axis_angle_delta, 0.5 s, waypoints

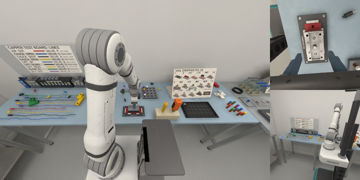R -69 -372 120, 0 0 -100, 0 -100 0, 66. Base. Head -90 46. Camera -73 69 738, 0 -70 -72, -100 0 0

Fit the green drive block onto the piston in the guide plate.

position: -0.2 0.0 0.0; rotation: -0.10 -0.99 -0.01 0.2
base: -8.1 0.0 0.0
head: 0.1 0.0
